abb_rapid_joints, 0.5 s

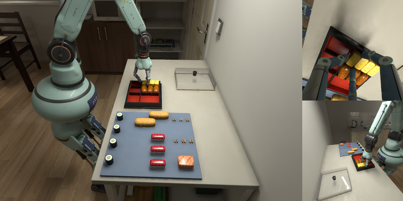R joints -15 21 127 -5 26 18, 353 100 56, 0 0 -100, 100 3 0, 43, tips 0 -21 147, 29 17 147, -29 17 147. Torso joints 291. Base. Camera 424 -834 641, -2 79 -62, 100 3 0
MoveAbsJ [-15.3,20.7,127.2,-4.6,25.7,17.6], vmax, fine, tool0;
g_MoveTo 43.0;
Set_thumb [0.0,-20.6,146.5];
Set_index [29.4,17.0,146.6];
Set_middle [-29.4,16.8,146.5];
Set_torso [290.8];
Set_base [0.0,0.0,0.0];

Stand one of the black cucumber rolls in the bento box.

MoveAbsJ [-15.4,19.6,127.1,-4.4,27.0,17.4], vmax, fine, tool0;
g_MoveTo 45.3;
Set_thumb [0.0,-20.7,146.5];
Set_index [30.5,17.5,146.7];
Set_middle [-30.4,17.2,146.7];
Set_base [-0.2,0.1,0.0];
